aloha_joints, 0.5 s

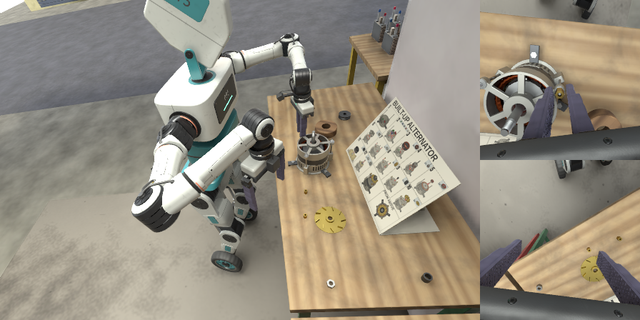R joints 116 68 -93 119 -71 103 -103, 359 -299 248, 0 0 -100, 40 91 0, 128. L joints 93 36 -89 112 -87 91 -74, 404 121 133, 0 0 -100, -50 86 0, 22. Torso joints 397. Base. Camera 521 -756 887, -32 63 -71, 94 29 -16
[1.616, 0.628, -1.560, 1.955, -1.523, 1.593, -1.286, 0.17, 2.033, 1.186, -1.628, 2.084, -1.233, 1.806, -1.793, 1.00, 0.397, 0.000, 0.000, 0.000]

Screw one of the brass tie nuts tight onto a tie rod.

[1.648, 0.633, -1.590, 1.955, -1.501, 1.565, -0.229, 0.17, 2.035, 1.185, -1.626, 2.081, -1.229, 1.809, -1.793, 1.00, 0.396, 0.000, 0.000, 0.000]
